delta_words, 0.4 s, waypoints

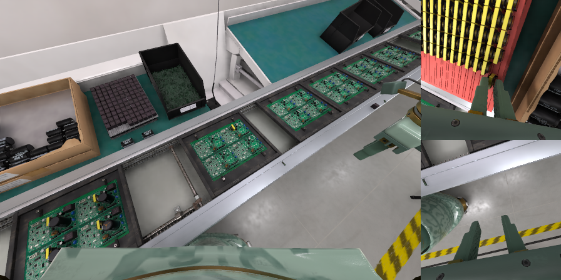R 404 320 172, 0 100 1, 88 0 47, 34. L -699 341 95, -36 93 -4, 76 33 56, 10. Base. Head 0 57. Camera 494, 0 84 54, 100 0 0

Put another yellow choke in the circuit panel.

R right 0 L right 1 down 1 near 2 tipaway 0 open 10 B500500500
